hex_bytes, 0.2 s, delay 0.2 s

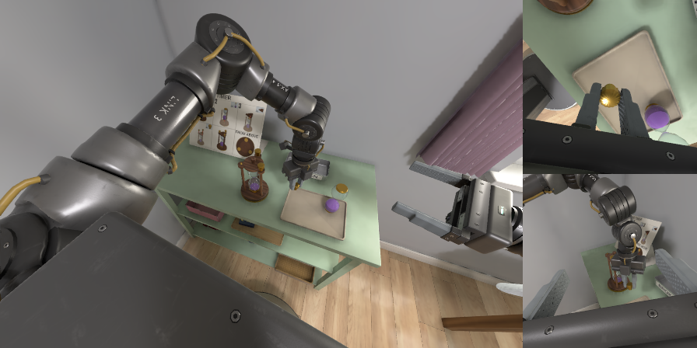R 285 266 201, -76 7 65, 64 -8 76, 110. L 128 511 395, 0 100 -1, 90 1 43, 24. Camera 1450, 0 75 66, 100 0 0

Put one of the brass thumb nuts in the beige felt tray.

8008008008008008000007F681B9A48107F1B3BFFF
